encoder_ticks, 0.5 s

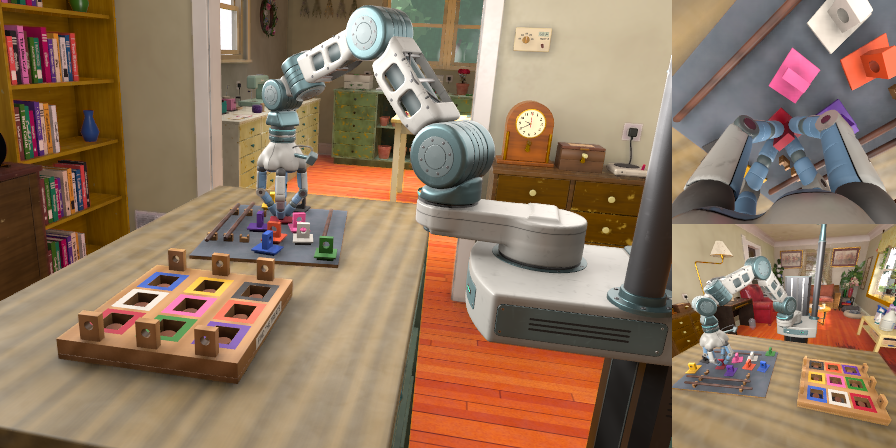R joints 7 23 34 89 0 56 -44, 603 -238 42, 0 0 -100, 97 25 0, 6, tips 0 -14 157, 22 0 158, 0 12 158, -22 0 158. Torso joints 585. Base. Camera 230 978 396, 19 -94 -29, -98 -21 4
2128,2309,2439,3066,2048,2686,1543,6,0,-14,157,22,0,158,0,12,158,-22,0,158,585,0,0,2048

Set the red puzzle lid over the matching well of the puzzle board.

2128,2309,2436,3065,2048,2690,1543,0,0,-2,152,5,0,150,0,-7,147,-5,0,150,585,0,0,2048
